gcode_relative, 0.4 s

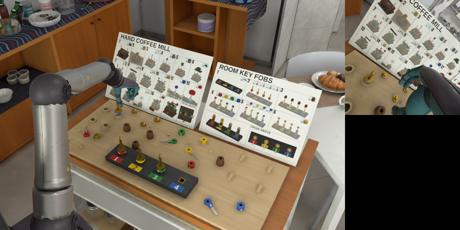R 583 332 972, -1 0 -100, 98 20 -1, 47, tips 15 16 124, 24 78 125, 7 78 126, -10 40 66, -21 39 59. Base. Camera -104 -610 1783, 56 55 -61, 69 -72 -1

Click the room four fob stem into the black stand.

G91 G1 X13.3 Y66.4 Z-25.5 A0.1 B0.0 C0.2 S46.8
